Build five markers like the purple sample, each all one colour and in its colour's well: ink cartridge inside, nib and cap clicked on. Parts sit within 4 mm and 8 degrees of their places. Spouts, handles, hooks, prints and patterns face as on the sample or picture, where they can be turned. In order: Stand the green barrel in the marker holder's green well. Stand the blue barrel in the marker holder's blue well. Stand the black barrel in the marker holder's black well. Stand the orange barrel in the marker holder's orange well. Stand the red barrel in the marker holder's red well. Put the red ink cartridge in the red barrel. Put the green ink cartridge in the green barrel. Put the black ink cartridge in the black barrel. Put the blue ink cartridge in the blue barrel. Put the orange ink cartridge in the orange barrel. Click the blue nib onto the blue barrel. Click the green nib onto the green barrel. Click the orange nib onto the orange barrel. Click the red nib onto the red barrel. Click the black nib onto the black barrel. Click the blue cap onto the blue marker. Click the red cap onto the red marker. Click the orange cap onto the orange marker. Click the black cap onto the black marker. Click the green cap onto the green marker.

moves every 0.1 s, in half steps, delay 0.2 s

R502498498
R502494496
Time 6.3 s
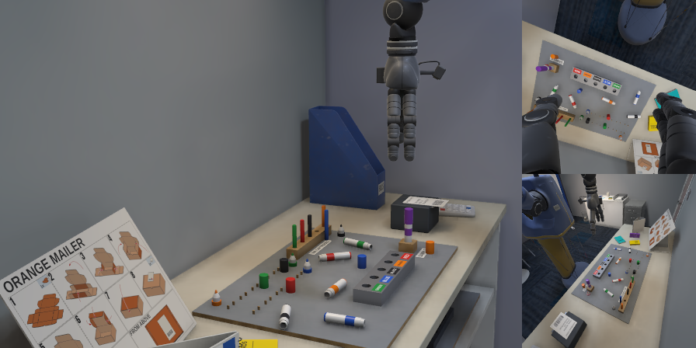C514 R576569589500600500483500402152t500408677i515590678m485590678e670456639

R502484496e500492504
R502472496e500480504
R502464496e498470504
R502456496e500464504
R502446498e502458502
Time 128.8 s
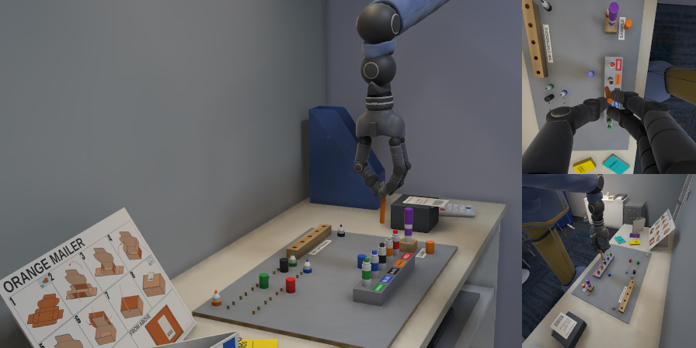C514 R572602615505600498588495453000t500488676i515512679m485507676e635478693

R504506496
hold
hold
hold
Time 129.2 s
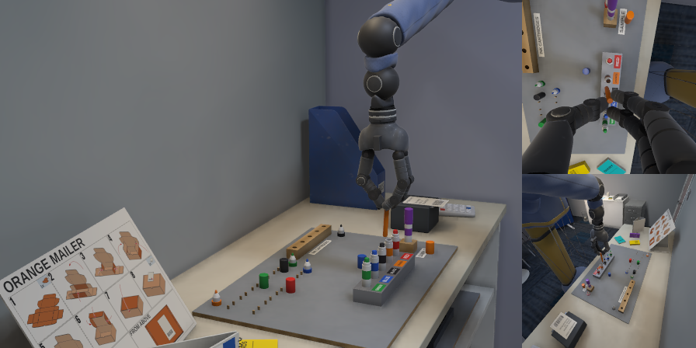C514 R573607614505600498589495455000t500488676i515512679m485507676e632480692

R504500500
R508502504
R512504509500500498500
R511504511
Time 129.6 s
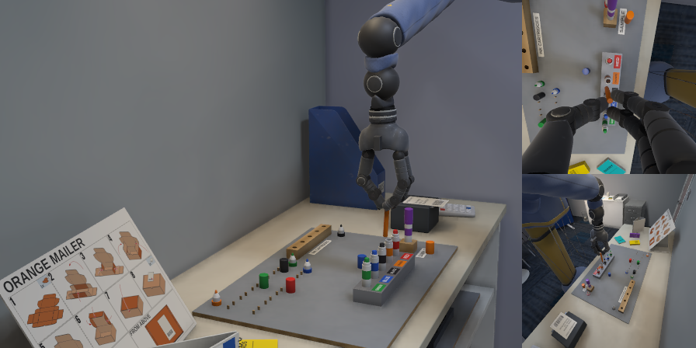C514 R573607614505600498589495455000t500488676i515512679m485507676e633481693

R510504509
R508504502
R504504498
R502504498
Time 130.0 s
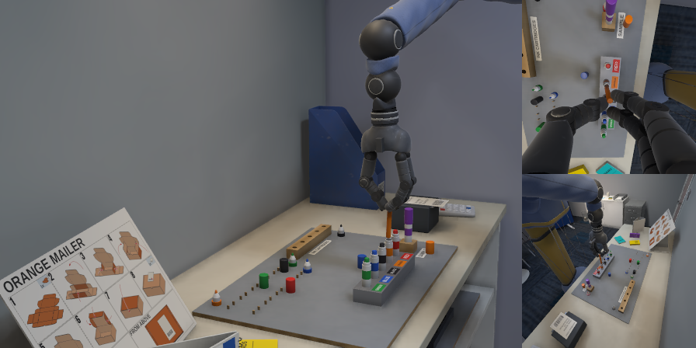C514 R575609616506600498589494455000t500488676i515512679m485507676e634481694

R502504498
R502504498
R500506498
R500506496
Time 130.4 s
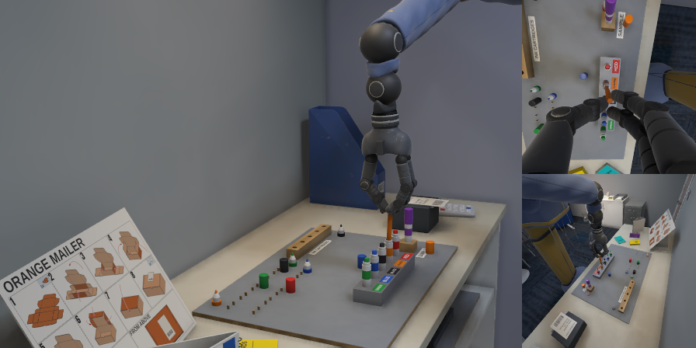C514 R575610616506600498589494455000t500488676i515512679m485507676e634482694

R502504496
hold
hold
hold
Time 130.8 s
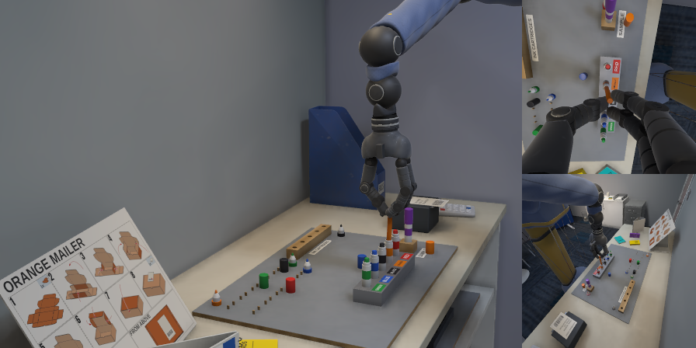C514 R575612616506600498589494455000t500488676i515512679m485507676e634483694

R498508498500500498500
R496520498500500496500
R496534498500500496500
R498542498500500496500e480518491
R500544498
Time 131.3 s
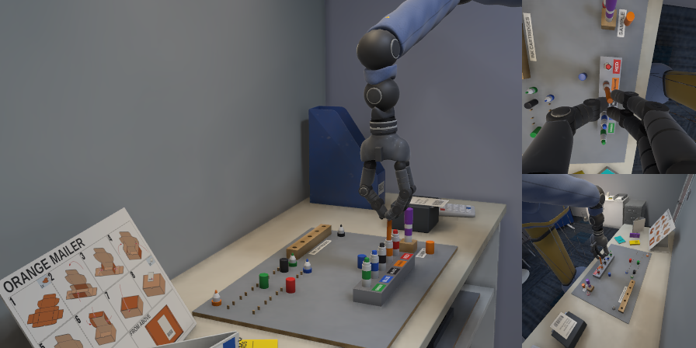C514 R575615616508600498589492455000t500488676i515512679m485507676e631486692

R502540496
R504530498
R504518498t500503499i500493497
R502508498t500501500i500498499
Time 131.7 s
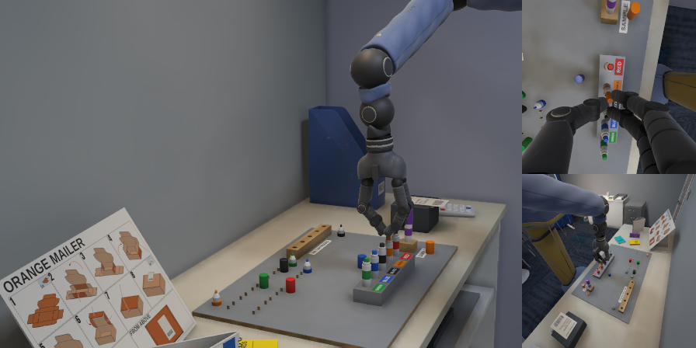C514 R574625616510599498589490455000t500488676i515512679m485507676e628490691

R502502496t500499500i500501500m500501500
R502500496t500498500i500502500m500503500
Rt500497500i500503500m500504500
Rt500496499i500504499m500505500
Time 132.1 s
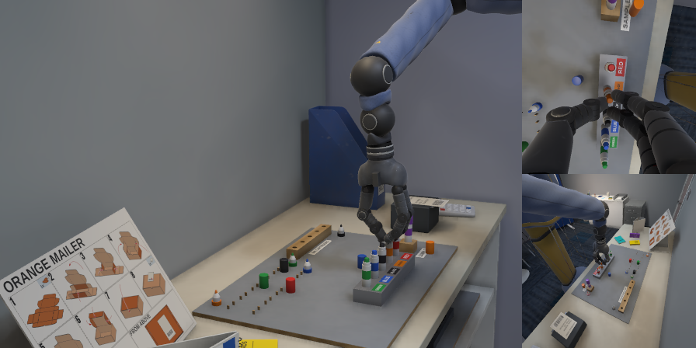C514 R575627616509600498589491455001t500486677i515513679m485507676e627491691

Rt500492500i500508499m500509501
Rt500494500i500506499m500509501
Rm500508501
Ri500501500m500504501
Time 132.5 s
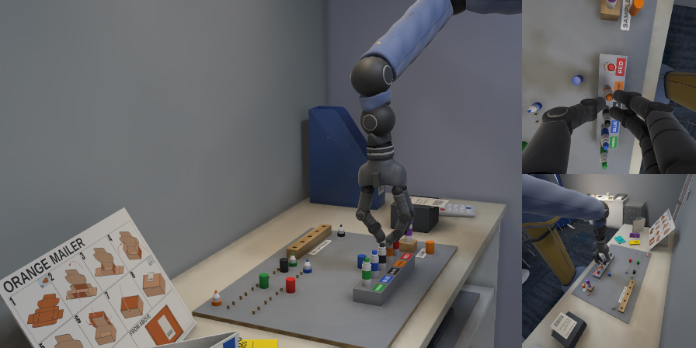C514 R575627616509600498589491455013t500480676i515519678m485514677e627491691

R502486498m500502501
R500474498t500498500i500501500m500503501
R490460499502502500500i500502500
R474450501502506502500t500498500e500474498
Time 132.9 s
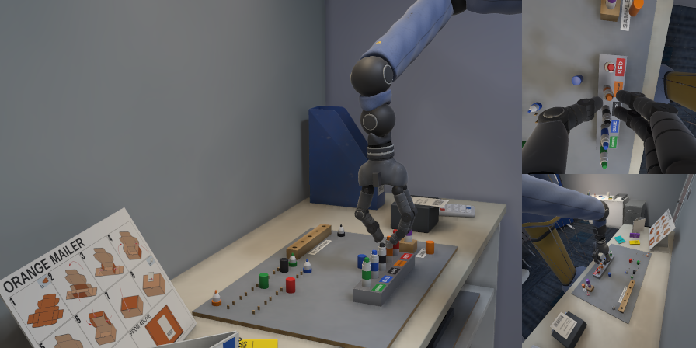C514 R575626616509600498589491455019t500478677i515521678m485520678e628490691

R448456503500512502500e488474491
R421472508500520502500
R403490511502524502500
R395504513502526502500
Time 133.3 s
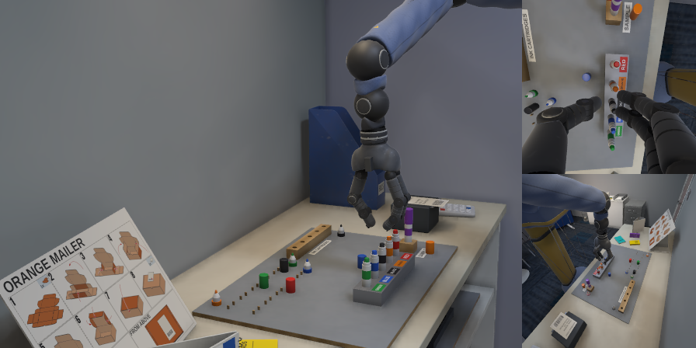C514 R566617618508600497585492449023t500476677i515523678m485522678e625485689

R391522512500526504500e448516465
R393544512500526504500
R407560511502522504500
R425568508502518506500
